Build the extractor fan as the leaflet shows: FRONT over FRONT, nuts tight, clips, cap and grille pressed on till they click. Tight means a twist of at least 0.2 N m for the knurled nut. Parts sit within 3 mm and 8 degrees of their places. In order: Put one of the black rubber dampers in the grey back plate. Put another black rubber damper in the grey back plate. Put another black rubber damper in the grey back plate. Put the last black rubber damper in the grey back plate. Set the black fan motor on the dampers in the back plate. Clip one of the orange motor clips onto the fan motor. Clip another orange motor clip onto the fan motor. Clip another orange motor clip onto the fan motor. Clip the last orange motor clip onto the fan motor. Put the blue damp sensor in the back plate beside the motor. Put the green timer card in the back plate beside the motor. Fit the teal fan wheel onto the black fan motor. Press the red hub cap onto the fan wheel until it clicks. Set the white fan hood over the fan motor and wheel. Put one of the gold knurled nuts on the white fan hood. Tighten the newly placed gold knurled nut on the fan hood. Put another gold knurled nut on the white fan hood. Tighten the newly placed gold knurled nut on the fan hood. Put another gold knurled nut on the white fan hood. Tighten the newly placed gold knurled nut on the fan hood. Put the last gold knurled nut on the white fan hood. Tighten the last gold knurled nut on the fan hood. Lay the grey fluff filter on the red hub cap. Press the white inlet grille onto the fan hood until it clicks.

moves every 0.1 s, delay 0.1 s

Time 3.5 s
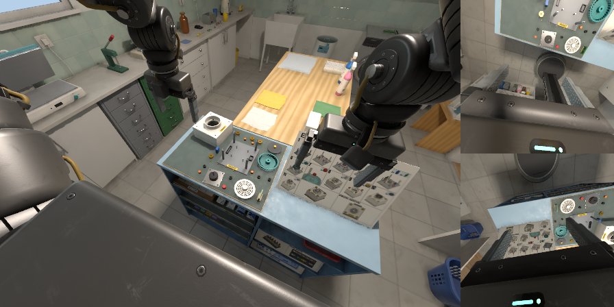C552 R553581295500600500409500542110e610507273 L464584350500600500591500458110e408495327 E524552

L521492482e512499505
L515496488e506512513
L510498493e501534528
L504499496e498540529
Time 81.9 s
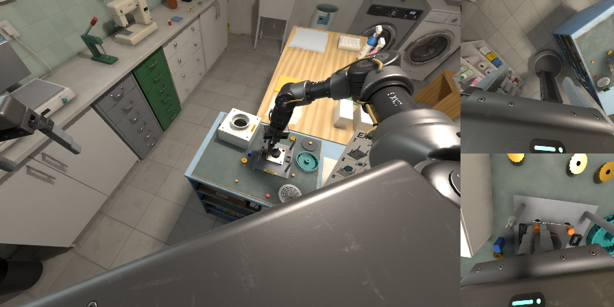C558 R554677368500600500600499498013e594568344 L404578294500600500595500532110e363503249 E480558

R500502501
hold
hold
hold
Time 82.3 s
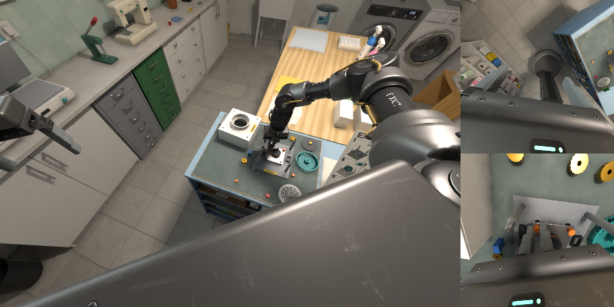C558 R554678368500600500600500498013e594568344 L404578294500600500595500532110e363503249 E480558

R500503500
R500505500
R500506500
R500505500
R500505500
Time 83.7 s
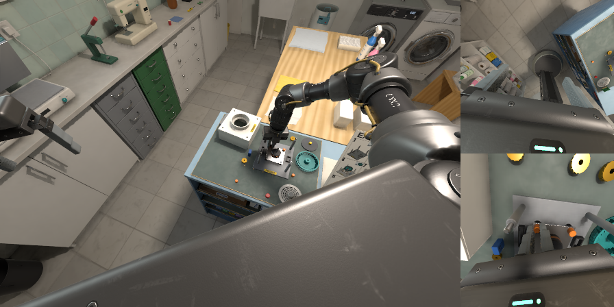C558 R554679368500600500600500498013e593569344 L404578294500600500595500532110e363503249 E480558

R500499500500500500515
hold
R500499500
hold
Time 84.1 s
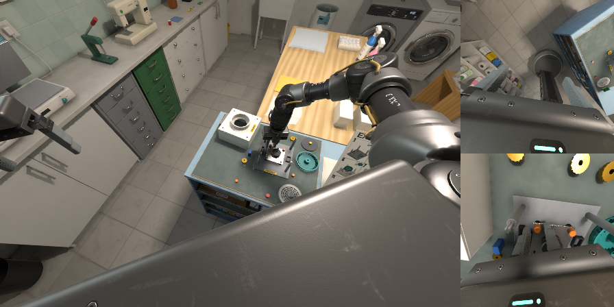C558 R554678368500600500600500498028e593569344 L404578294500600500595500532110e363503249 E480558

R500496500
R500489500
R498480498
R494471493
R488465486
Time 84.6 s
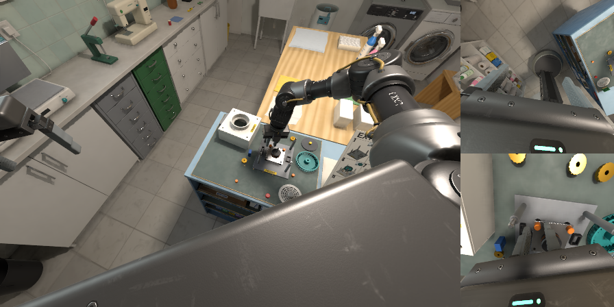C558 R554675368500600500600500498028e594566344 L404578294500600500595500532110e363503249 E480558

R480462481e501477502
R474466474e494481504
R469473468e487486506
R465483464e479493508
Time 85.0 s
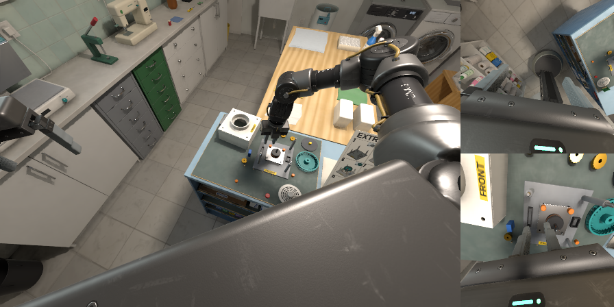C558 R547662361500600500600500498028e595559345 L404578294500600500595500532110e362503249 E480558

R463492464e473500509
R464498463e470504509
R464501463e466505509
R464505463
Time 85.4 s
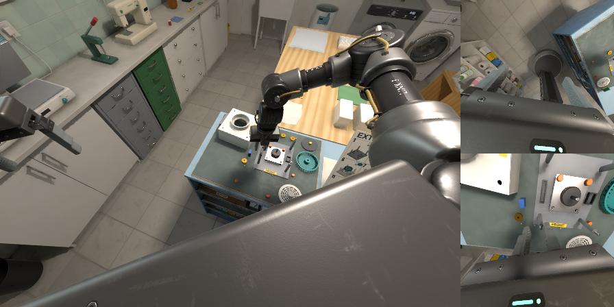C558 R534657348500600500600500498028e586558348 L404578294500600500595500532110e363503249 E480558

R464512463
R465521464
R467530466500500501500
R471536470
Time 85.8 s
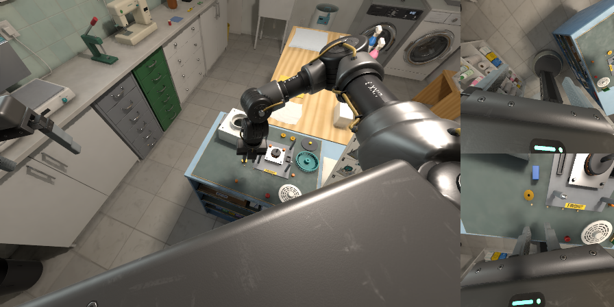C558 R520661335501600500600499498028e571563350 L404578294500600500595500532110e363503249 E480558

R477537475
R483532482
R490524489
R495515494
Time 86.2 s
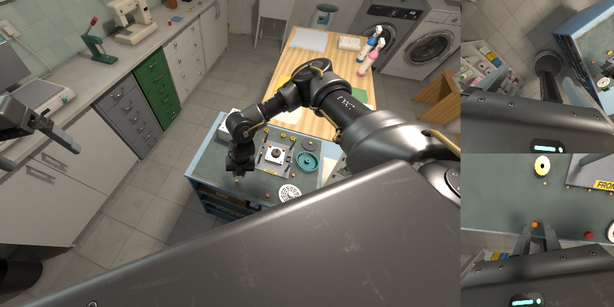C558 R510674325500600500600500498028e558576349 L404578294500600500595500532110e363503249 E480558

R497509497
R498505499
hold
hold
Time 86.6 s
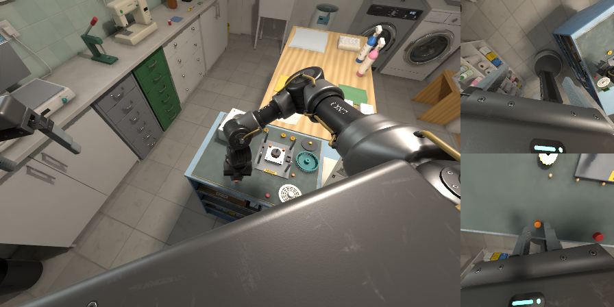C558 R508679323500600500600500498028e556580348 L404578294500600500595500532110e363503249 E480558

hold
R501504500
R501508500e497503498
R501511500
R500511500
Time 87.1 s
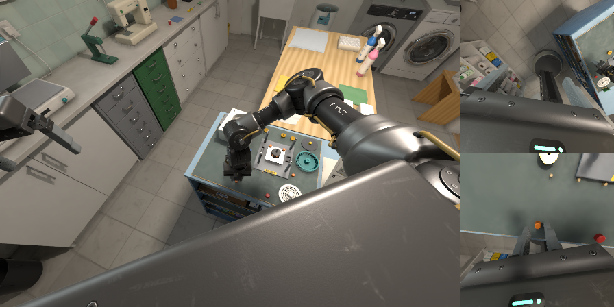C558 R509680323500600500600500498028e556581347 L404578294500600500595500532110e363503249 E480558

R500510500
R500508500
hold
R500502500
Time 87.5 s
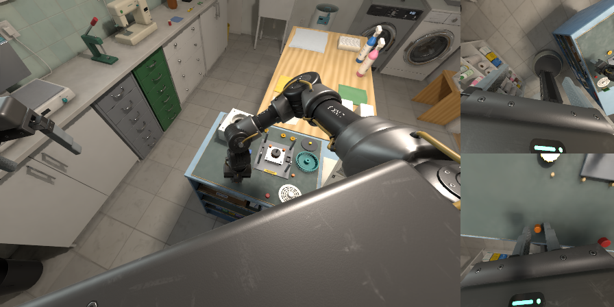C558 R509684323500600500600500498028e556583346 L404579294500600500595500532110e363503249 E480558

hold
hold
R500500499500499500472
hold
hold
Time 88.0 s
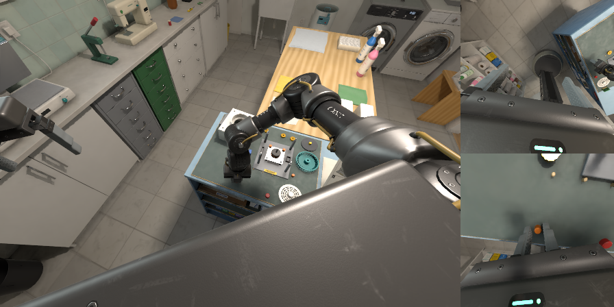C558 R509685323500600500600500498017e556583346 L404578294500600500595500532110e363503249 E480558

R500500500
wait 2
R500496500
R500489500
R503479502500502500500
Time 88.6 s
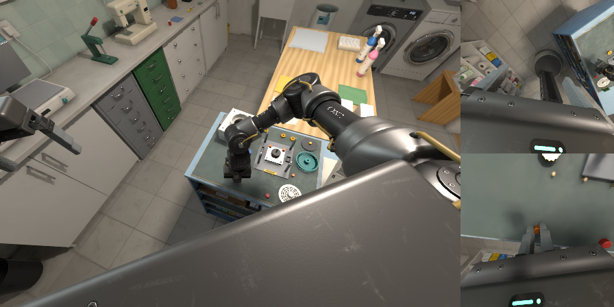C558 R509684323500600500600500499013e556583346 L404578294500600500595500532110e363503249 E480558

R507470506500504500500
R514461511500508499500
R521453516500511499500
R529451521500515500500e536459507
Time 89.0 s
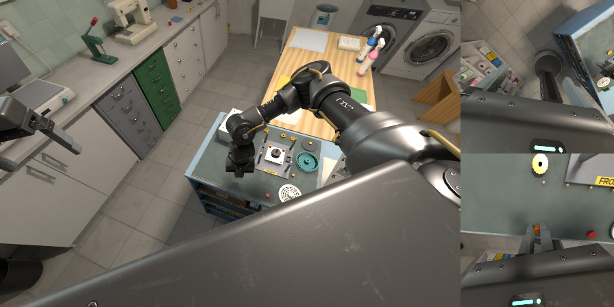C558 R512672326500600500600500492013e559576349 L404579294500600500595500532110e363503249 E480558

R535456526500518500500e546460504
R539466529499520500500e550469498
R541475531499521500500e552476494
R542485531500521500500
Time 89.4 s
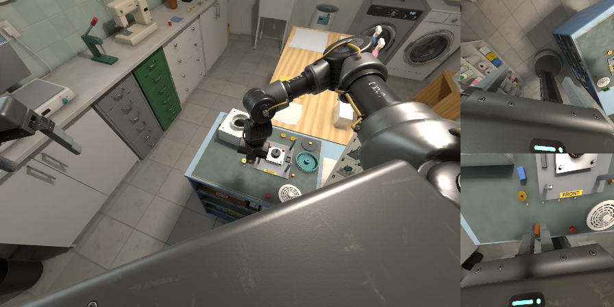C558 R525657336500600500595500469013e575562350 L404579294500600500595500532110e363504249 E480558

R541493531500521500500
R538501529500520499500
R533509525500518499500
R526519520500514500500
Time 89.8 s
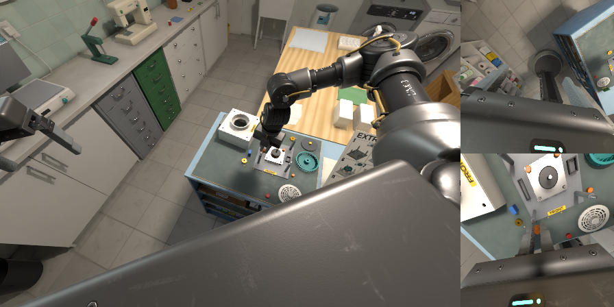C558 R540655347500600500583500444013e593558346 L404579294500600500595500532110e362503249 E480558

R519527515501510500500
R513533510501506500500
R506535505e497518499
R502532501500501500500
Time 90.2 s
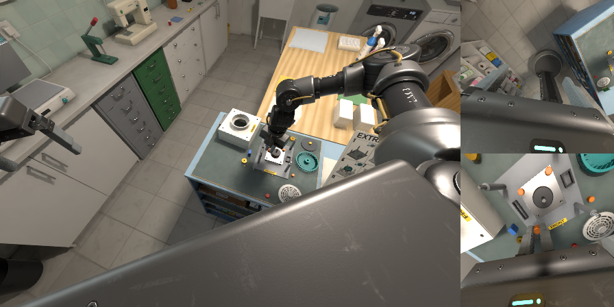C558 R547665352500600500576500435013e598563343 L404579294500600500595500532110e362503249 E480558

R500526500
R500517499
R500508500
hold
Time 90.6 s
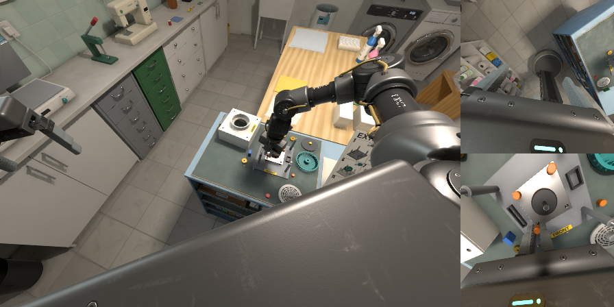C558 R547674352500600500575500434013e596569343 L404579294500600500595500532110e363503249 E480558

R500500500
hold
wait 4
R501503500
R502505500
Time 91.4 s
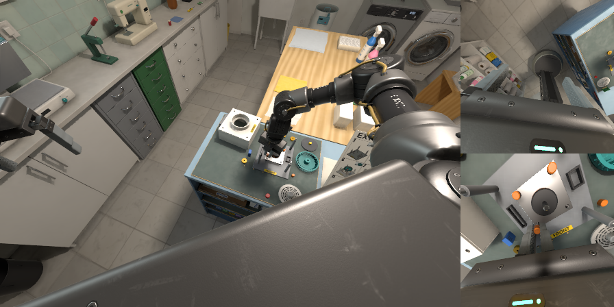C558 R547674352500600500575500434013e596569343 L404578294500600500595500532110e363503249 E480558

R502507500
R501505500
R499505500
R499504499
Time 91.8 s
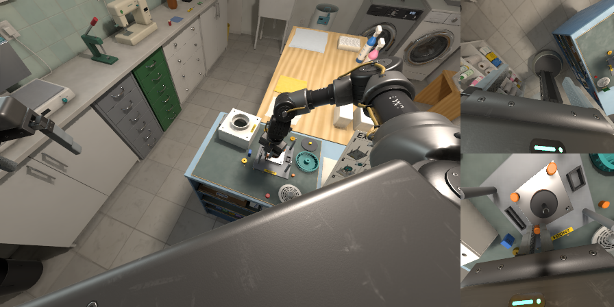C558 R548676352500600500575500434013e596570342 L404578294500600500595500532110e363503249 E480558

R499504499
hold
R500502500
R500502500
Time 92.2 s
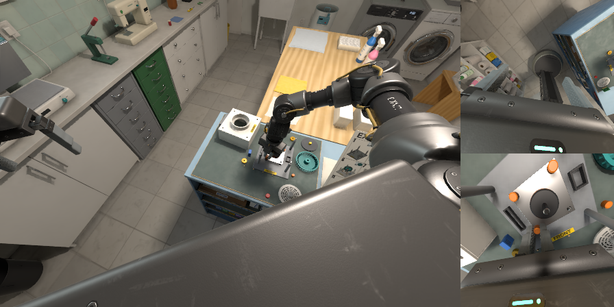C558 R548678352500600500575500434013e596571343 L404578294500600500595500532110e363503249 E480558

hold
hold
hold
R500502500
R500505500
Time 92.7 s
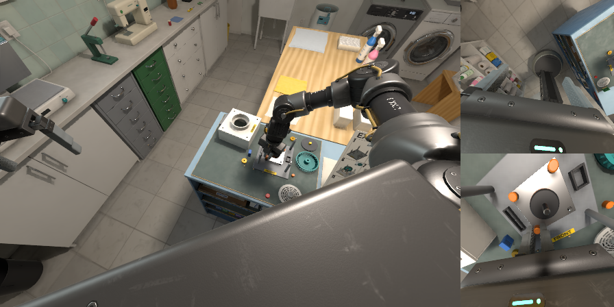C558 R548678352500600500575500434013e595572342 L404578294500600500595500532110e363503249 E480558

R500506500
R500505500
R500505499
hold
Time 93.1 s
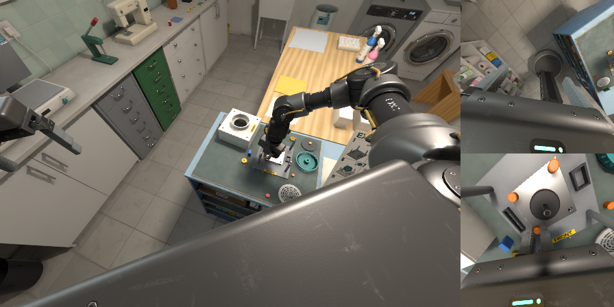C558 R548679352500600501575500434013e595572343 L404578294500600500595500532110e363503249 E480558

hold
R500503499
R500501499
R500500499
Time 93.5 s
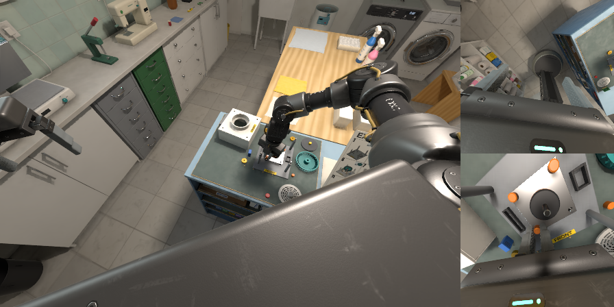C558 R548679352500600501575500434013e595572343 L404579294500600500595500532110e363503249 E480558

hold
R500499499
hold
hold
R500499499500500500515
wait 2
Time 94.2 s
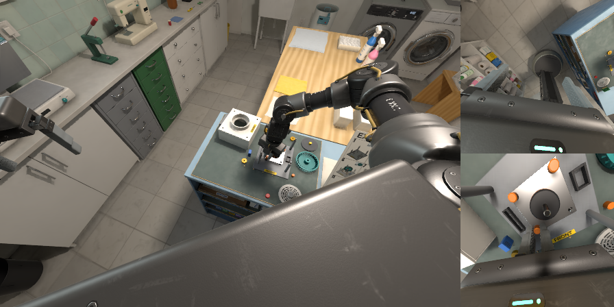C558 R548679352500600500575500434013e595572342 L404578294500600500595500532110e362503249 E480558

R500499500
R500497501
R500494501
R502488499500497500500
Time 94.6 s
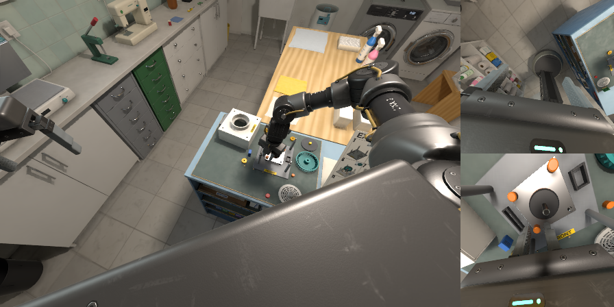C558 R548678352500600500575500434028e596572342 L404578294500600500595500532110e363503249 E480558

R504483496500492500500
R508476493500484500500
R513471490500477500500
R517467488500469500500
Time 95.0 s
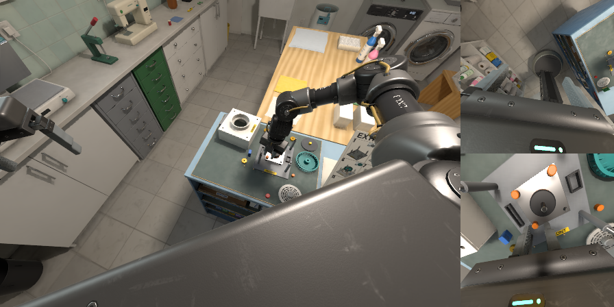C558 R549673351500600501581500442028e598568342 L404579294500600500595500532110e363503249 E480558

R521466485500462500500e525472491
R523468483500457500500
R524471482499456499500
R524477481499455499500
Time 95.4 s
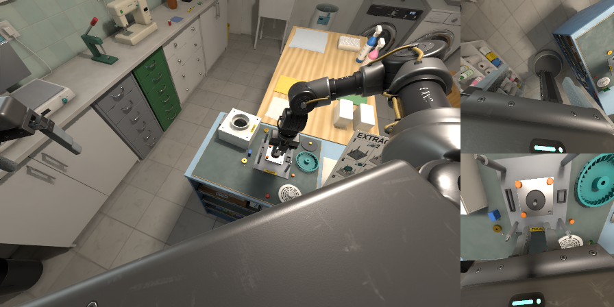C558 R556660345499600501599501484028e608558338 L404578294500600500595500532110e362503249 E480558

R523483482499455500500
R524490481500455500500
R524498482500455500500
R523507482500457499500e521501485
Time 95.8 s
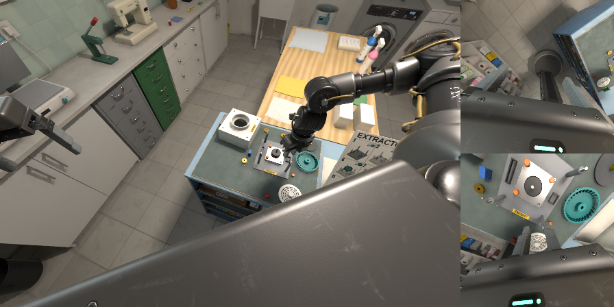C558 R565653338500600500591500542028e618554332 L404578294500600500595500532110e363503249 E480558

R522514484500459499500e518504486
R519517486500464500500
R515519489500470500500
R511517492500478500500
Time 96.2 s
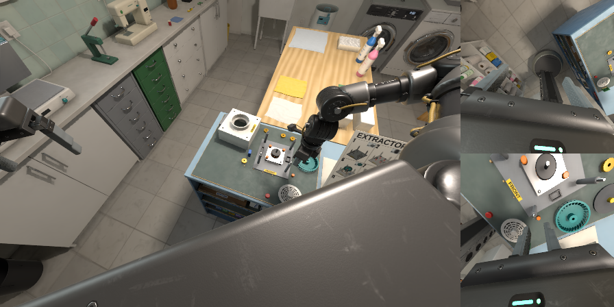C558 R573657332500600500557500582028e625556326 L404579294500600500595500532110e362503249 E480558

R507513495500485500500
R504509497500492500500
R501505498
R501503499500499500500
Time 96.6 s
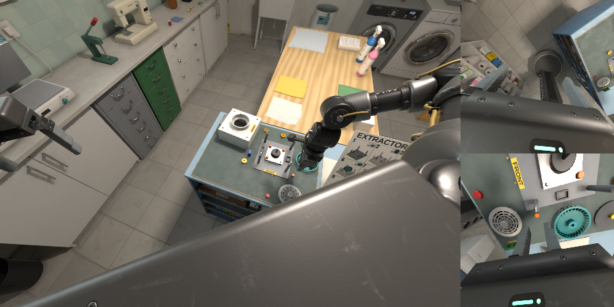C558 R576662330500600500537500593028e627559323 L404579294500600500595500532110e362503249 E480558

hold
hold
hold
R500506499
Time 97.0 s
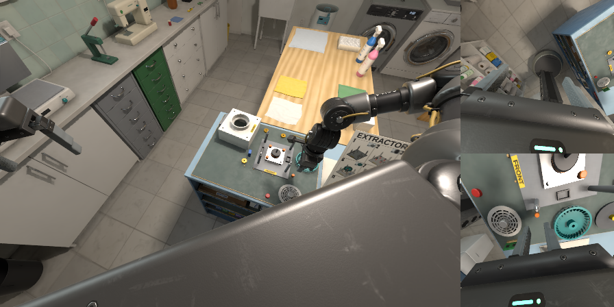C558 R577663329500600500536500593028e627559323 L404579294500600500595500532110e362503249 E480558

R500513499e499512499
R500523499
R500530500
R500534500
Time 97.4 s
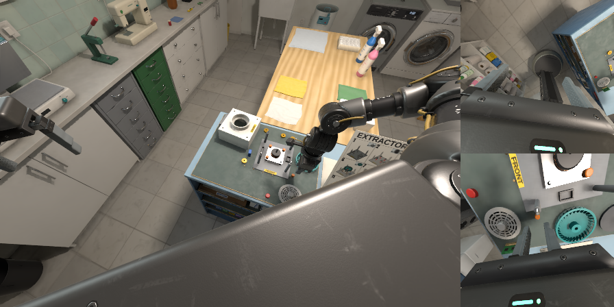C558 R577669329500600500536500593028e627562323 L404578294500600500595500532110e363503249 E480558

R501534500
R500530500500500500500
R500524500
R500516499
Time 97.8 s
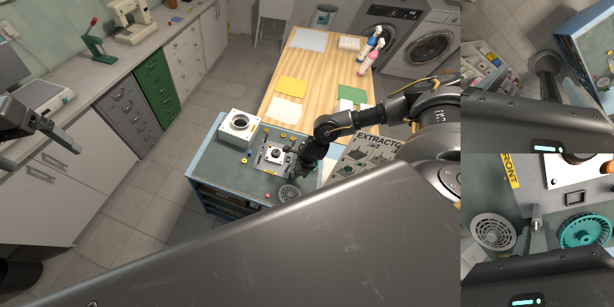C558 R577681329500600500536500593028e623570325 L404578294500600500595500532110e362503249 E480558

R501510499
R500505500
hold
hold
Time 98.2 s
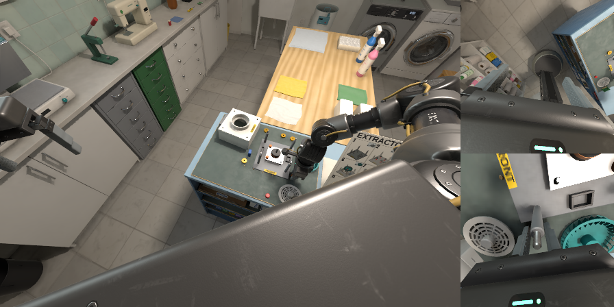C558 R577685329500600500536500593028e622572325 L404578294500600500595500532110e362503249 E480558

hold
R499499499500500500472
hold
R500500500
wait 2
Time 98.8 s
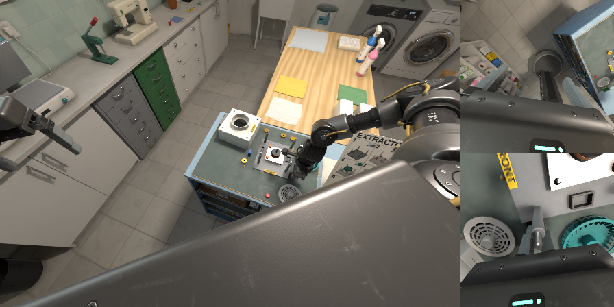C558 R577685329500600500536500593013e622572325 L404578294500600500595500532110e363503249 E480558

hold
R500496500
R500489500
R500479500
R500470499
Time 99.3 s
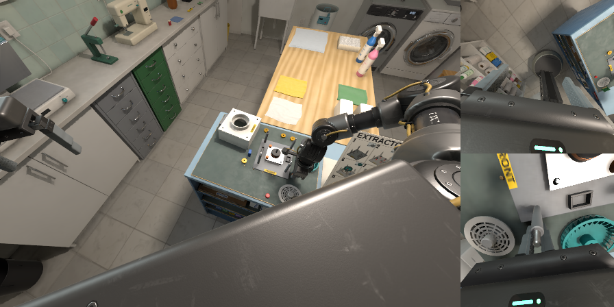C558 R577683329500600500536500593013e623572325 L404578294500600500595500532110e363503249 E480558

R500460500e510477496
R500450500e511472495
R498447503500502500500e508471496
R494452507499505500500
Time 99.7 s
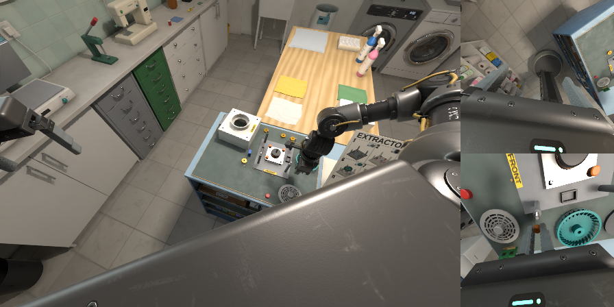C558 R576669329500600500536500593013e626564323 L404578294500600500595500532110e362503249 E480558

R488462515499509499500
R482472522499514499500
R478487527500517499500
R476504529500518500500
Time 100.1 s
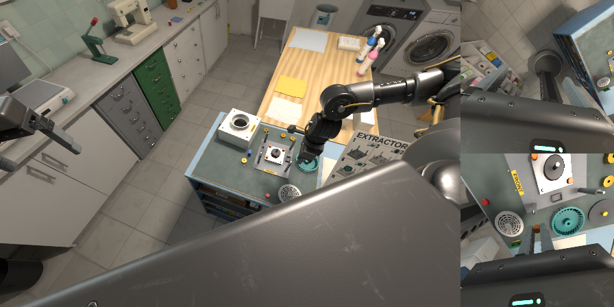C558 R573654334500600500546500589013e625556325 L404578294500600500595500532110e362503249 E480558

R479520526500516500500
R483532521500513500500
R489537514501508500500
R495538506
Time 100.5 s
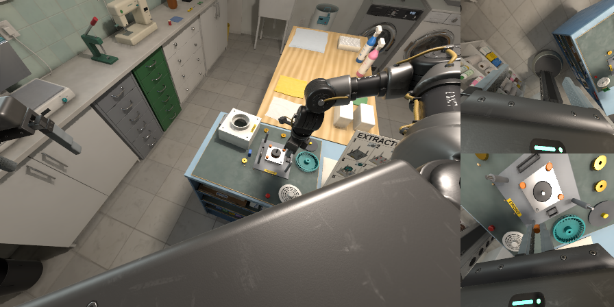C558 R565659344500600499563500577013e616559333 L404578294500600500595500532110e363503249 E480558

R499534501
R500526500e494512502
R500517500
R500508500
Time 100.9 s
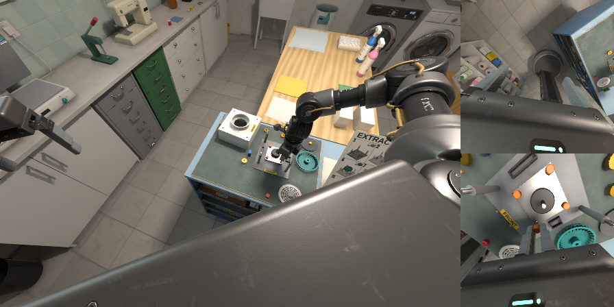C558 R564672345500600500566500575013e612566335 L404578294500600500595500532110e362503249 E480558

hold
hold
hold
hold
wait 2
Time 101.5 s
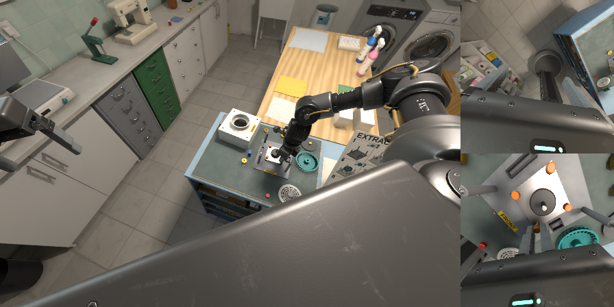C558 R564674345500600500566500576013e611567335 L404579294500600500595500532110e362503249 E480558

R499503499
R499505499
R500506499
R500505500
R501505499
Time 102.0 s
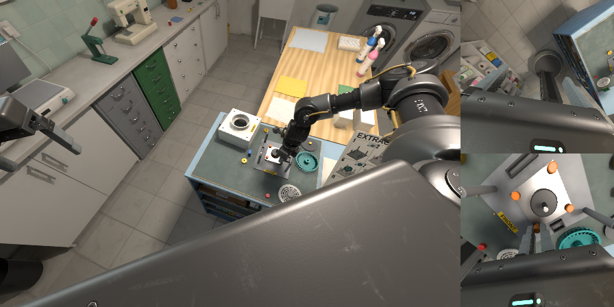C558 R564676345500600500566500576013e611568335 L404579294500600500595500532110e363503249 E480558

R501505499
R502504499
hold
R500502499
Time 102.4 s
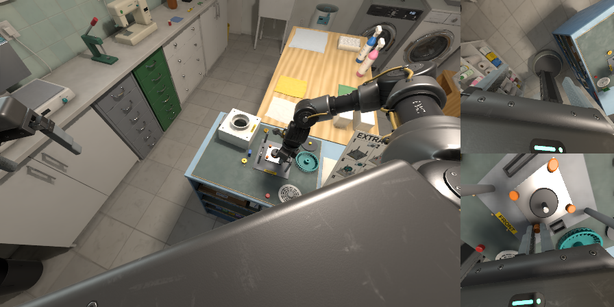C558 R564677345500600500566500576013e610569335 L404579294500600500595500532110e363503249 E480558

R500502500
R500502500
hold
hold
